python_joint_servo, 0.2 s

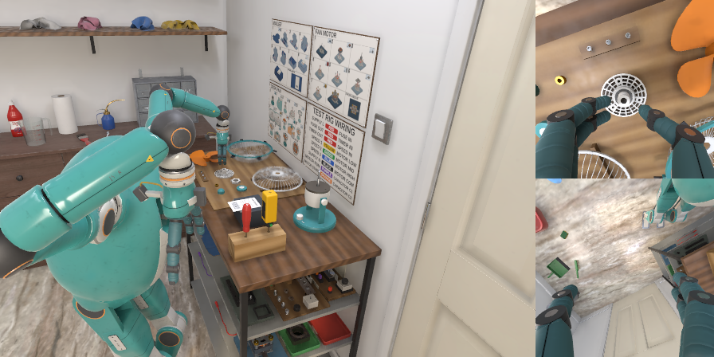R joints 6 113 45 109 126 -113 -51, 298 -380 380, 2 0 -100, 0 100 0, 126, tips 0 -75 146, 12 74 147, -12 74 147. L joints 102 134 -121 88 -73 67 65, 157 709 87, -1 1 -100, -13 99 1, 37, tips 0 28 145, 12 -27 146, -12 -27 146. Torso joints 463. Base. Camera 486 -944 821, -6 89 -44, 100 8 3
right.servo_j([0.111, 1.975, 0.780, 1.903, 2.194, -1.966, -0.887])
right.gripper.move(0.126)
right.move_thumb(0.000, -0.075, 0.146)
right.move_index(0.012, 0.074, 0.147)
right.move_middle(-0.012, 0.074, 0.147)
left.servo_j([1.782, 2.342, -2.119, 1.542, -1.272, 1.161, 1.132])
left.gripper.move(0.037)
left.move_thumb(0.000, 0.028, 0.145)
left.move_index(0.012, -0.027, 0.146)
left.move_middle(-0.012, -0.027, 0.146)
torso.move(0.463)
base.move(0.000, 0.000, 0.000)

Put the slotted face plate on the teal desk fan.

left.servo_j([1.782, 2.339, -2.123, 1.541, -1.272, 1.157, 1.135])
left.gripper.move(0.038)
